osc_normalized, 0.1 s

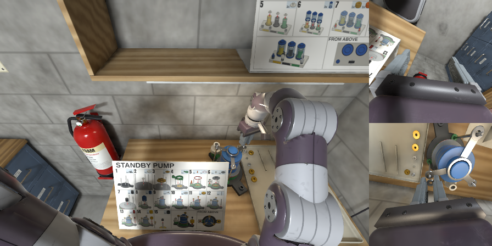R 499 -264 199, 1 1 -100, -40 92 1, 18. L 136 387 178, 0 -1 -100, -30 95 -1, 94. Base. Camera 23 1 769, 72 1 -69, 1 -100 0

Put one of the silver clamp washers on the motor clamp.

[-0.012, -0.005, -0.006, 0.000, 0.000, 0.000, 0.99, 0.000, 0.000, 0.000, 0.000, 0.000, 0.000, -1.00, 0.000, 0.000, 0.000]
